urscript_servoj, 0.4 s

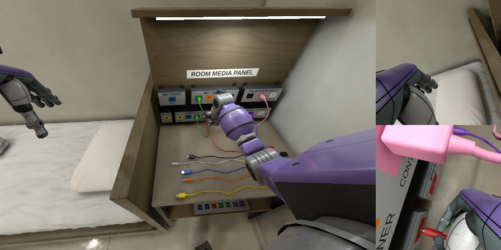R joints 42 26 2 80 23 -86 123, 567 -369 863, 63 42 -65, -29 -64 -71, 0, tips 17 35 107, 18 55 109, 7 46 62, -10 43 56. L joints 98 45 -50 122 63 -107 61, 468 153 1187, 0 0 -100, -100 0 0, 96, tips 15 12 123, 21 -106 124, 4 -106 125, -13 -107 122. Torso joints 484. Base. Head -27 46. Camera 130 -36 1377, 62 -31 -72, -45 -89 0
servoj([0.7379, 0.4524, 0.0413, 1.3983, 0.4006, -1.4953, 2.1547]) # right
rq_move(255) # right
set_thumb([0.017, 0.035, 0.107]) # right
set_index([0.018, 0.055, 0.109]) # right
set_middle([0.007, 0.046, 0.062]) # right
set_ring([-0.010, 0.043, 0.056]) # right
servoj([1.7087, 0.7860, -0.8685, 2.1222, 1.0989, -1.8736, 1.0572]) # left
rq_move(0) # left
set_thumb([0.015, 0.012, 0.123]) # left
set_index([0.021, -0.106, 0.124]) # left
set_middle([0.004, -0.106, 0.125]) # left
set_ring([-0.013, -0.107, 0.122]) # left
set_torso([0.484])
set_base([0.000, 0.000, 0.0000])
set_head([-0.4670, 0.7987])

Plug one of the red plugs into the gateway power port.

servoj([0.7642, 0.4520, 0.0356, 1.3666, 0.3986, -1.4902, 2.1469]) # right
set_thumb([0.021, 0.060, 0.090]) # right
set_index([0.025, 0.031, 0.090]) # right
set_ring([-0.010, 0.044, 0.055]) # right
servoj([1.7080, 0.7847, -0.8699, 2.1193, 1.0974, -1.8723, 1.0557]) # left
set_base([0.000, 0.000, -0.0001])
